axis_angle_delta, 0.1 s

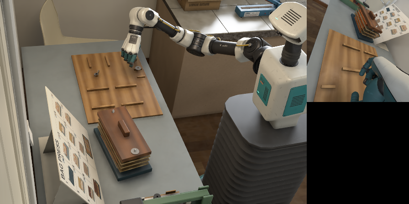R 499 -450 89, 2 2 -100, 46 88 3, 25, tips 16 19 107, 16 75 108, 6 44 74, -10 41 66, -21 39 59. Base. Camera 989 1016 1251, -29 -69 -67, -95 29 12

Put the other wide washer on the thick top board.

position: -3.1 -3.3 -0.3; rotation: -0.56 0.78 0.28 1.3; gripper: 2.5; middle: 0.0 0.0 0.0; ring: 0.0 0.0 0.0; little: 0.0 0.0 -0.1
base: 0.0 0.0 0.0
